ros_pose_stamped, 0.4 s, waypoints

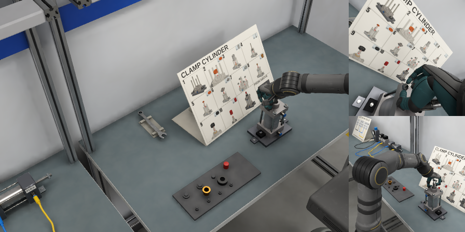R 485 108 137, 0 0 -100, 96 -28 0, 11, tips 14 23 90, 14 56 92, 6 36 62. Base. Camera -191 990 1220, 56 -40 -72, -61 -79 -3
pose: {position: {x: 0.4845, y: 0.1077, z: 0.1366}, orientation: {x: 0.801, y: 0.599, z: -0.003, w: 0.000}}
gripper: {position: 0.0105}
thumb: {thumb_x: 0.0144, thumb_y: 0.0228, thumb_z: 0.0902}
index: {index_x: 0.0144, index_y: 0.0555, index_z: 0.0917}
middle: {middle_x: 0.0055, middle_y: 0.0362, middle_z: 0.0620}
base: {forward: 0.0000, left: 0.0000, turn_left: 0.000}

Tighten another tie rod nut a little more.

pose: {position: {x: 0.4842, y: 0.1075, z: 0.1356}, orientation: {x: 0.744, y: 0.669, z: -0.002, w: -0.001}}
gripper: {position: 0.0109}
thumb: {thumb_x: 0.0144, thumb_y: 0.0227, thumb_z: 0.0902}
index: {index_x: 0.0143, index_y: 0.0554, index_z: 0.0917}
middle: {middle_x: 0.0055, middle_y: 0.0364, middle_z: 0.0618}
base: {forward: -0.0001, left: -0.0002, turn_left: 0.000}
